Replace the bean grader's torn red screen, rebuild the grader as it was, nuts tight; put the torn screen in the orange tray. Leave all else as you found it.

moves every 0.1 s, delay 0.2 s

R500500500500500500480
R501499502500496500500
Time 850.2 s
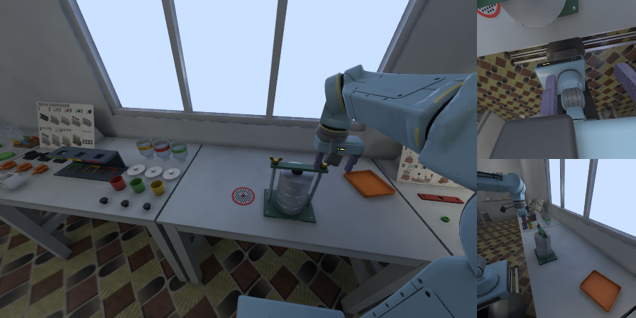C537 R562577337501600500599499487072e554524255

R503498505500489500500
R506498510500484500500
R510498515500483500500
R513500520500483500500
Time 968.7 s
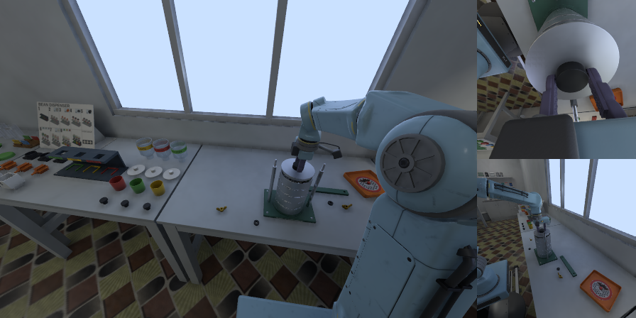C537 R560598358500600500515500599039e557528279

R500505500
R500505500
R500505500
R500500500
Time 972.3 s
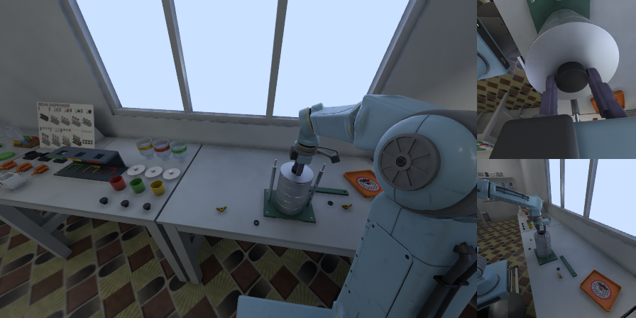C537 R560602358500600500514500599039e558528280

hold
R500501500
R500501500499500500511
hold
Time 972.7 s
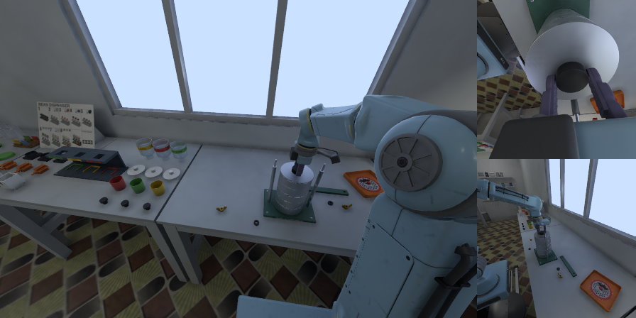C537 R559602358500600501514499599039e558528280

hold
hold
R500498499
R500493498
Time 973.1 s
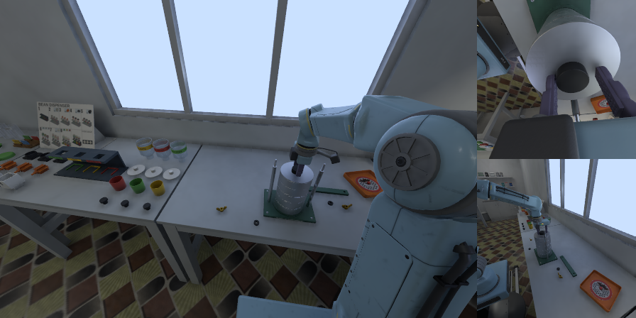C537 R559603358500600500514500599050e558528280

R500488498
R500483499
R502481503
R506482508
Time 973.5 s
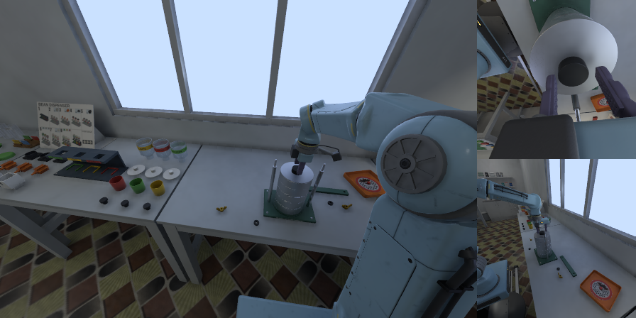C537 R559598358500600500514500599050e557527278

R515490517
R524501526
R531512531
R534521528
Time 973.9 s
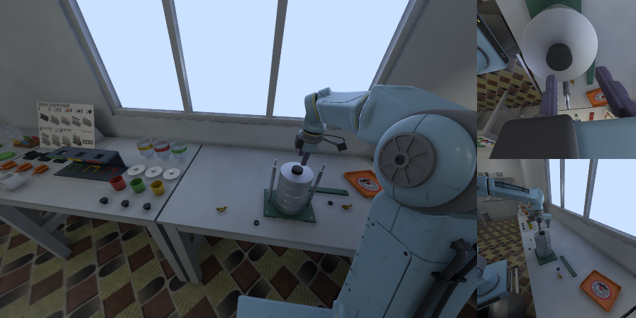C537 R566593365500600500515500599050e560529285

R537526523501500500500
R538530519
R536531514
R536534510
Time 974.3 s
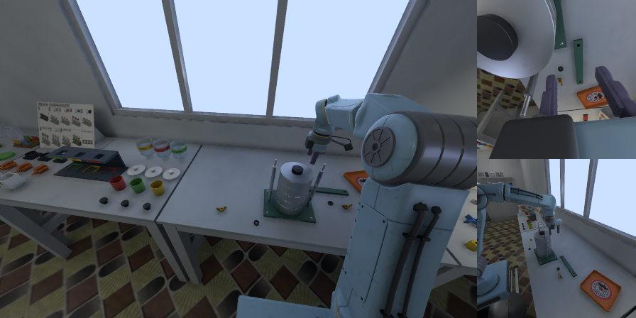C537 R581604375500600500515500599050e566535297

R536536506
R534537503
R532539501
R530541499
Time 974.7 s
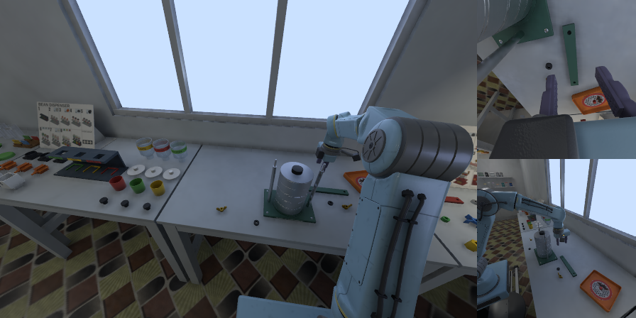C537 R597619378500600500514500599050e574541304

R526543497
R520543497
R514538498
R508530499
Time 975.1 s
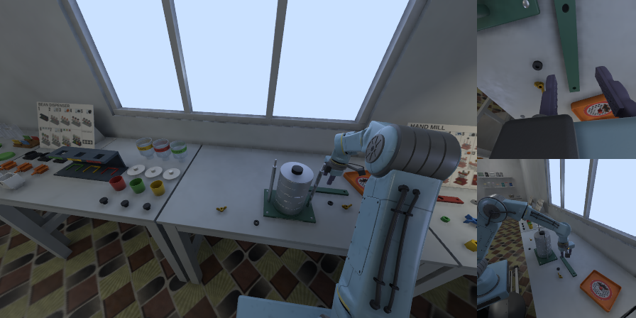C537 R608638377500600500514500599050e582548311

R503519499
R500508500
hold
hold
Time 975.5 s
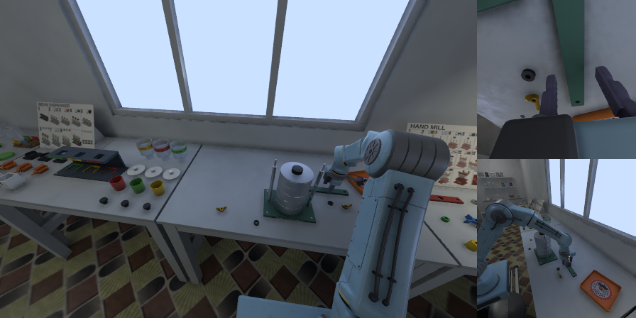C537 R610647377500600500514500599050e585551314

R500500500
R500503502
R501509506
R501513508
R501513506
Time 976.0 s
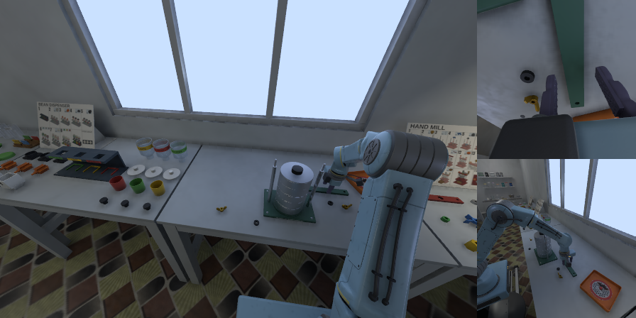C537 R610649378500600500514500599050e585552315

R501509504
hold
hold
hold
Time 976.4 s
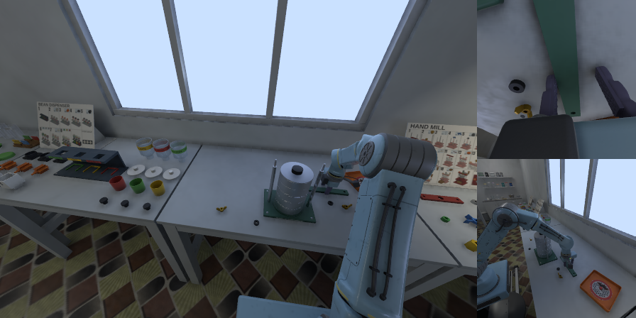C537 R611652380500600500514500599050e586555317

R500500500500500500460
R500500500500500500460
R500500500500500500460
R500500500500500500460
R500500500500500500470
hold
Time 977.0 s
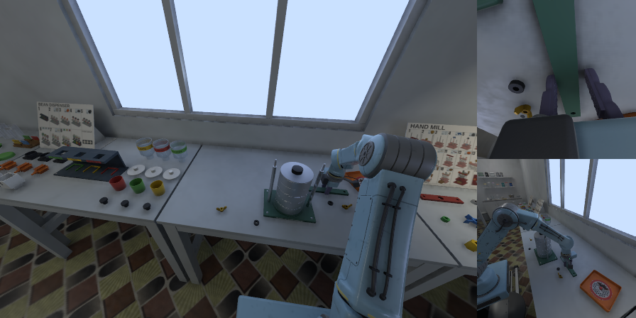C537 R611652380500600500514500599028e586555317

R500497500
R500492500
R499480500
R499467500
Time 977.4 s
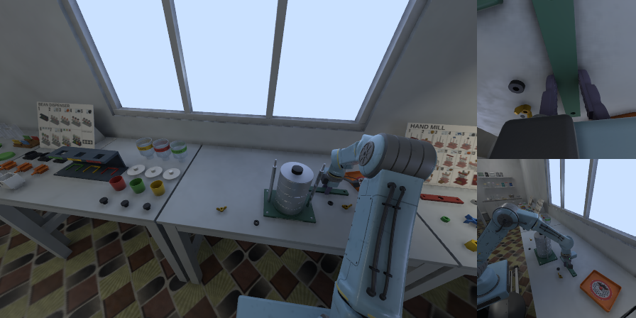C537 R611652380500600500514500599028e586554317

R497456499
R495449498
R491446496
R487446495
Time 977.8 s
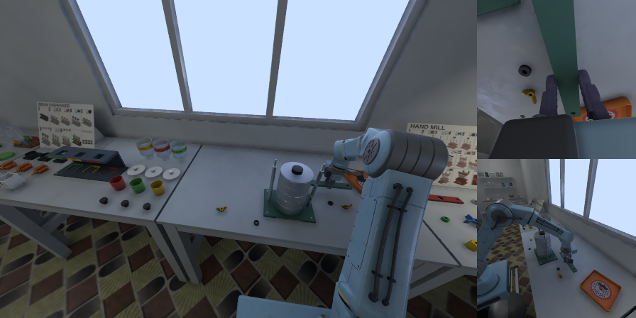C537 R610637380500600500514500599028e583548311

R483448494
R480450492
R475452490
R471454489
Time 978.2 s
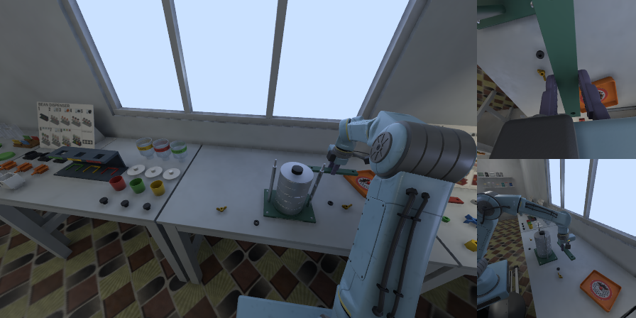C537 R604614377500600500515500599028e576540302

R467459487
R463463485
R459467484
R456472483
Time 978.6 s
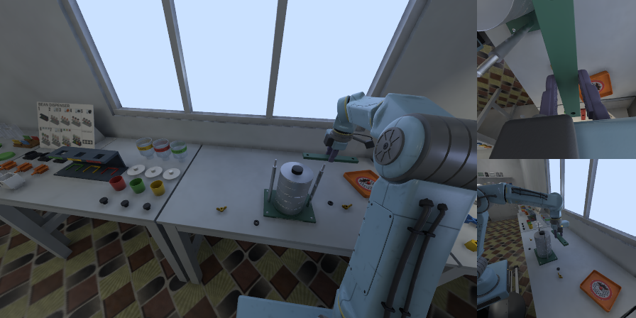C537 R590594372500600500515500599028e568533292

R454480482
R452489481
R459500483
R469510487
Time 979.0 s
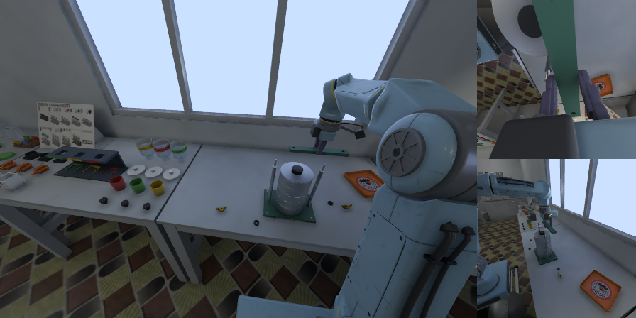C537 R571584364500600500515499599028e560529282

R483515493
R494511498
R499506500
hold
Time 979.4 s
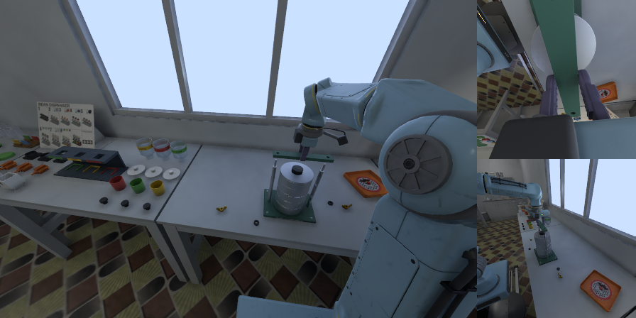C537 R559588360500600500515500599028e558528279

hold
hold
R501500500
R501502500500501500500
R500504500
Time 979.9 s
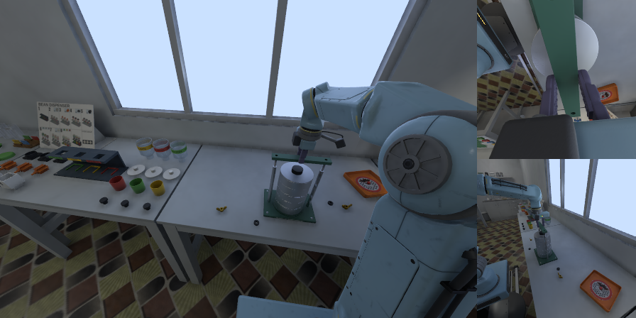C537 R559589360500600500515500599028e558528279

R500505500
R500505500
R500505500
R500504500
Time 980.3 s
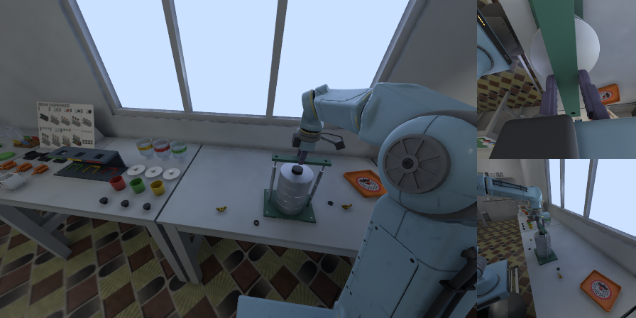C537 R559591360500600500515500599028e558528279

R500504500
R500505500
R500505500
R500504500
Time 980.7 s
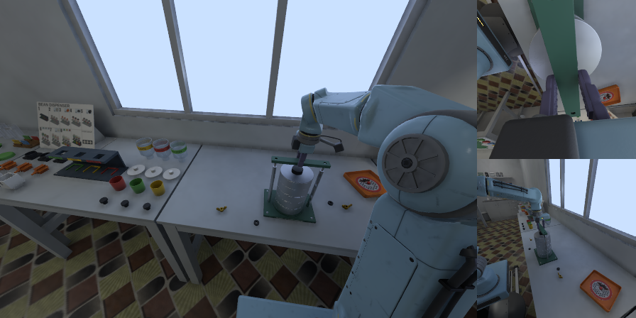C537 R559593360500600500515500599028e558528280

R500504500
R500504500
R500504500
R500505500
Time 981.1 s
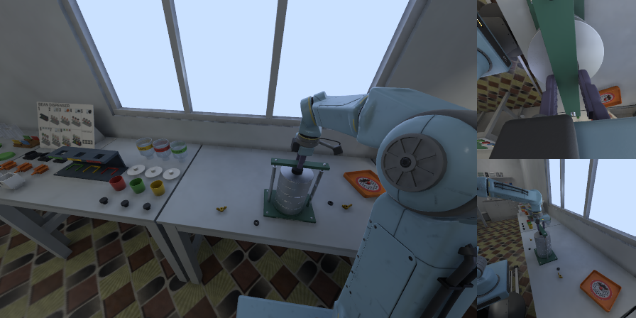C537 R559595360500600500515500599028e558528280

R500505500
R500504500
R500504500
R500503500
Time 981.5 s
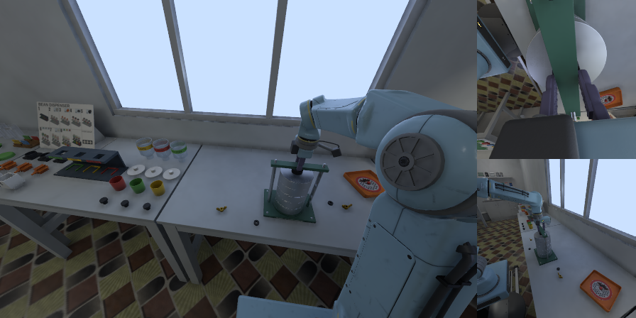C537 R559598360500600500515500599028e558528280

hold
R500501500
hold
hold
R500500500
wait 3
R500500500500500500511
hold
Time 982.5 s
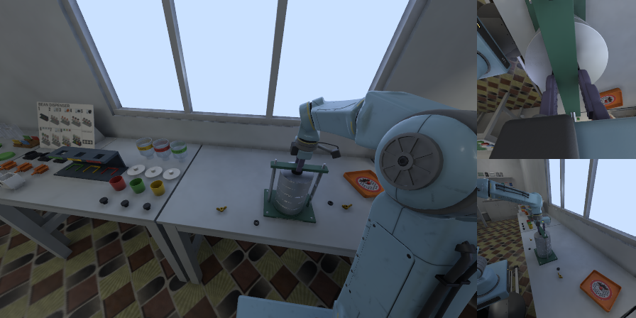C537 R559598360500600500515500599028e558528281

hold
hold
R500499500
R500496498
R500492497
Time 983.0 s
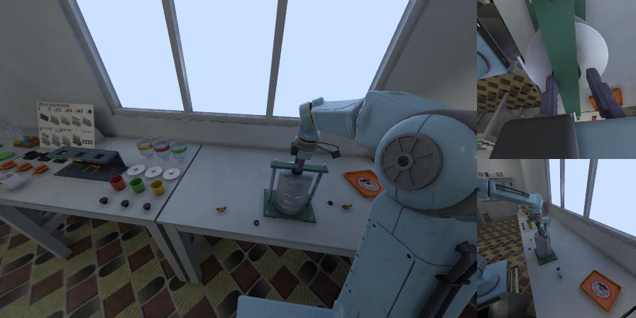C537 R559598360500600500515500599039e558528281

R500487498
R503483502500500500493
R510480508
R521484514
